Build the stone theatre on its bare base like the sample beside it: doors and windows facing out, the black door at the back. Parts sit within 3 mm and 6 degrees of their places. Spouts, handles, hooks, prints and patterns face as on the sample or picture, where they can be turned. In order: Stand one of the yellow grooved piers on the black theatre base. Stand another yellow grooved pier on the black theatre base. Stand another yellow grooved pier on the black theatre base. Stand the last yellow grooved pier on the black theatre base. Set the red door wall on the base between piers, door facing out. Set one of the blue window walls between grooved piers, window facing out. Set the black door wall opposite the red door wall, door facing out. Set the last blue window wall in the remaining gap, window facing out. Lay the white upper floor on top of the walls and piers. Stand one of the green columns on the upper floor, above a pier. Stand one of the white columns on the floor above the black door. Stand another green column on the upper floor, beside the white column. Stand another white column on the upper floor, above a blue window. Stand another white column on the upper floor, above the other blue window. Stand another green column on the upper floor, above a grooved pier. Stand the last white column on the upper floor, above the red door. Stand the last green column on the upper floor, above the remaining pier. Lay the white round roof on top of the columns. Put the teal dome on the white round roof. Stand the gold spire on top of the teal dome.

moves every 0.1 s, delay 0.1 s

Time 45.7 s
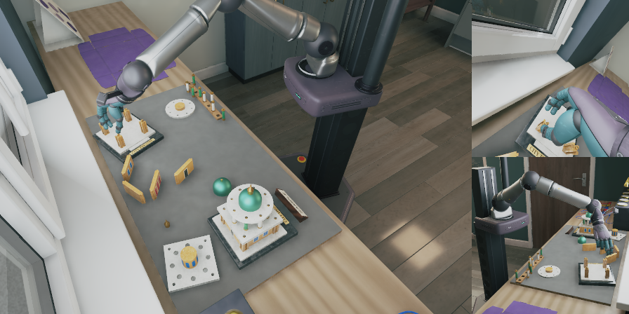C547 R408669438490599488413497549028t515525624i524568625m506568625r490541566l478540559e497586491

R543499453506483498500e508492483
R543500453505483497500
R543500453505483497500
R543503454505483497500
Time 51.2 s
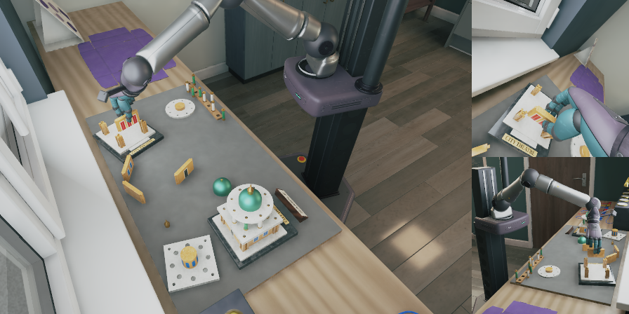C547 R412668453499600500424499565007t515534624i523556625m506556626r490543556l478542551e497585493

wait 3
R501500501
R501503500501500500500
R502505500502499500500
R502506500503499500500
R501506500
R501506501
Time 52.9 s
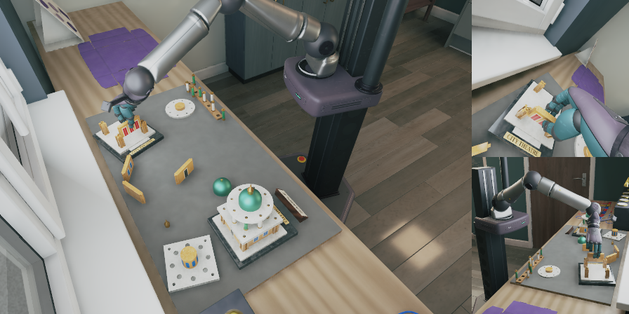C547 R412675453499600503423497564007t515534624i523556625m506556626r490543556l478542551e496588490

R501506501
R501506501i499494498m499492496
R501506501e497506501
R501507501e496507501
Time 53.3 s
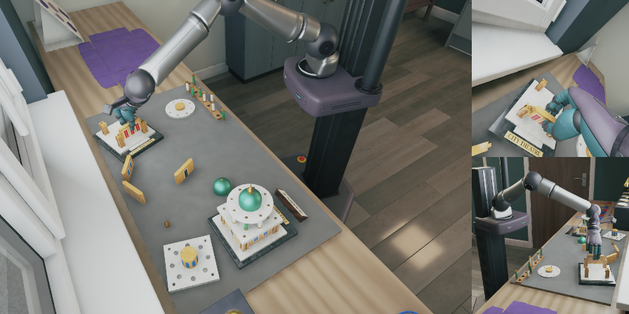C547 R412678453499600503423497564007t515534624i524556625m506556625r490543556l478542551e495589490

R501507501
R501507501
R501506501
R501506501
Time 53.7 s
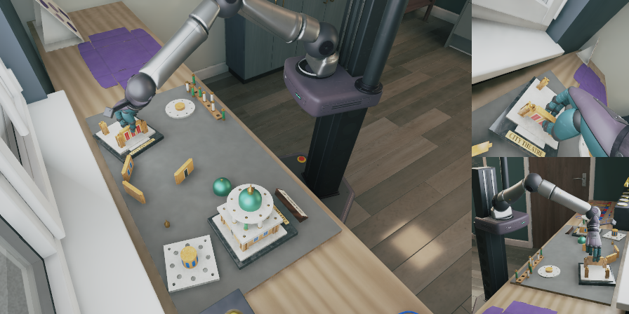C547 R412681453499600503423497564007t515534624i524556625m505555625r490543556l478542551e495591490

R501506501
R500506501
R500504501
hold
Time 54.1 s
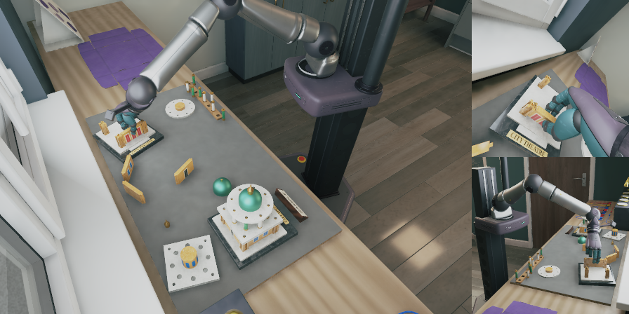C547 R412683453499600503423497564007t515534624i524556625m505555625r490543556l478542551e494592490

R501500500
hold
hold
hold
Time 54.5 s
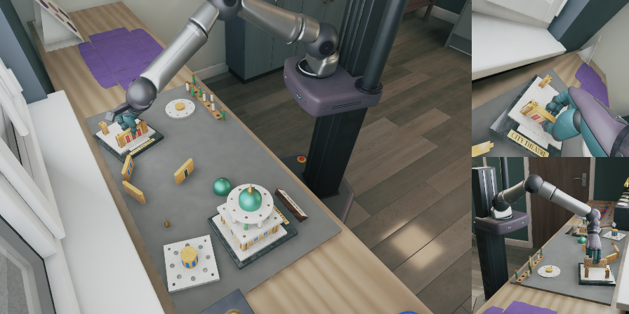C547 R412683453499600503423497564007t515534624i524557625m505556625r490543556l478542551e494592490

Rt501508498i499496499m500495498
Rt500501500i500499500m500499500
R501500501500499500500t500498500i500502500m500502500
R501498501t500497500i500504500m500504500
R501487501t500493500i500510500m500511500r500499501l500499501
R501475500t500491500i500510500m500511500r500499502
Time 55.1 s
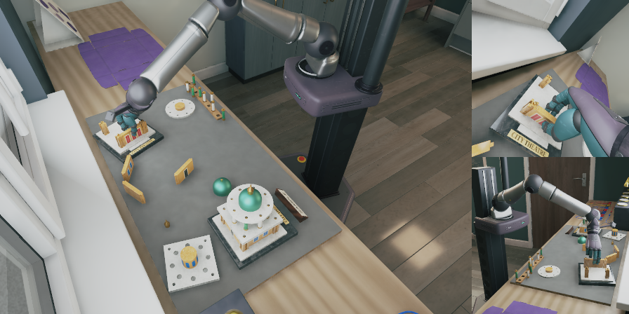C547 R412683453499600503423497563014t515531624i524560626m505559626r490543556l478542551e494591490

R501467491499495500500t500496500r500498506l501498505
R502468481499489500500m501503500r500499504l501499504
R503478470499483500500r500499506l501498504e504493500
R504489463499479499500r500499505l501499503
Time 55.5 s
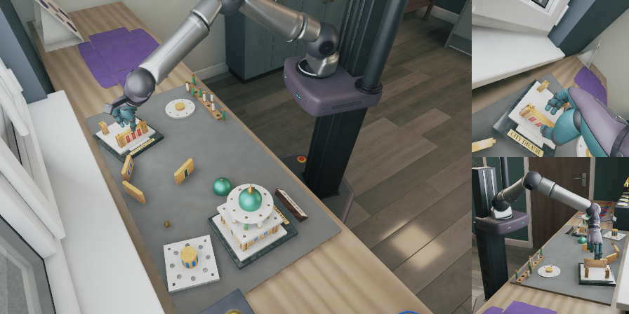C547 R412673449499600503418498558028t515525624i524568626m506569626r490541561l478539555e497586490

R504497460499477499500r500498503
R504500459499476499500r500500502
R505501458499476500500r500500501l500500501
R505503459498476500500
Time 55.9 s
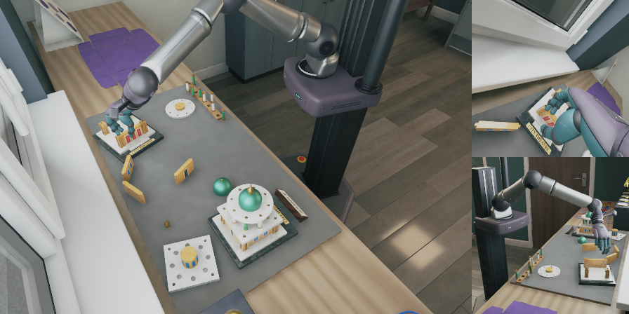C547 R413672435500600502406499534028t515525624i524568626m506569626r490540565l479538558e497587488

R504509460498476500500l500501501e494514496
R504516462498477500500e491519495
R503523472499483500500
R503527483499490500500
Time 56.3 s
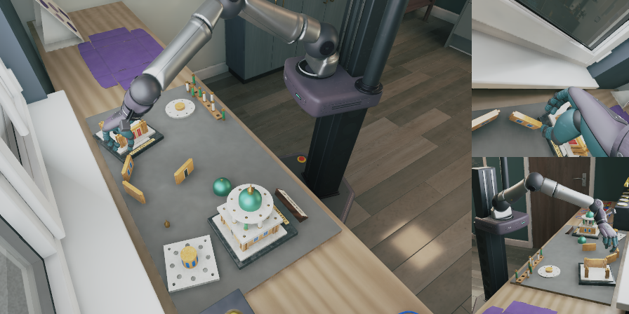C547 R415677421500600500400500505028t515525624i524568626m506569626r490540566l479539559e495592487

R502520493
R501511498499498500500
hold
hold
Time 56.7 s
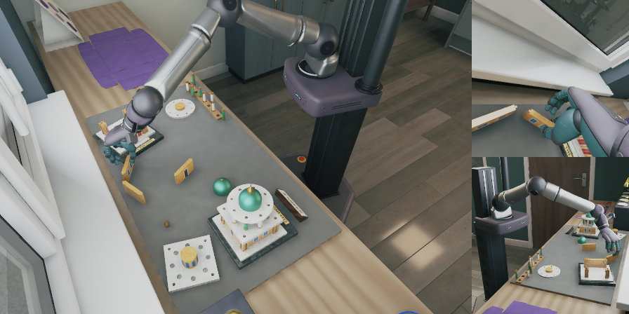C547 R415682418500600500400500501028t515525624i524568626m506569626r490540566l479539559e494595486

hold
R501508501t500505500i500494500m500494500
R501516500
R501520500t500505500i500494500m500494500
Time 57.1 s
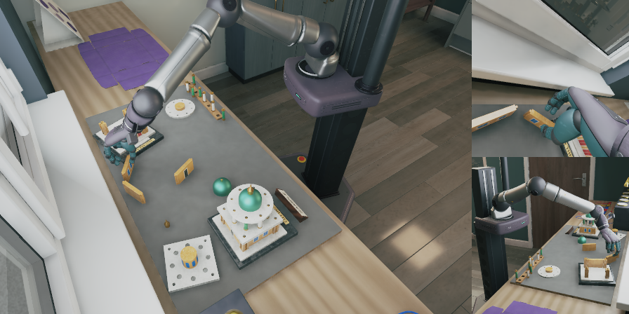C547 R415685418500600499400500501020t515529624i524564626m506564626r490540566l479539559e493596485

R501516501t500504500i500494500m500494500
R501510501t500504500i500494500m500494500
Rt500504500i500494500m500494500
Rt500504500i500494499m500494499
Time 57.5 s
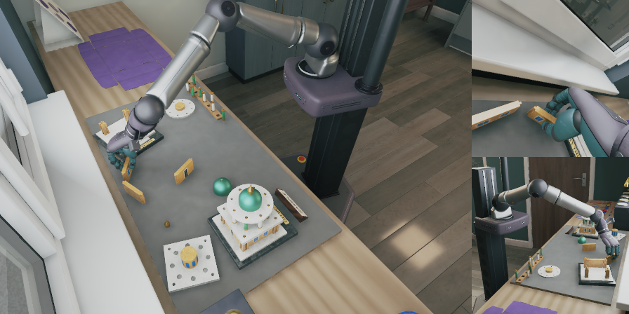C547 R415689418500600499400500501010t515533625i524558626m507558626r490540566l479539559e493598484

Rt500503499i500498499m500498499
Rt501509497i499497498m499497497r500500498l500500499
Rt501515495i498495498m499495497r500500497l500500497
Rt501515495i498493498m499493497r500500497l501500497
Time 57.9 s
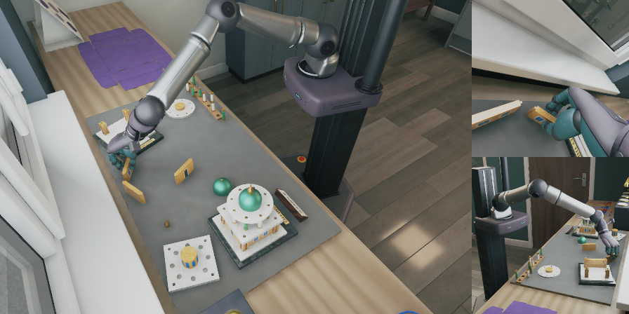C547 R415689418500600499400500501008t515534624i524557625m506557625r490540564l479539558e493598484

Rr500500497
Ri499492497r500500497l501501498
Rr500500497l500500498
Rr500500497l500500498
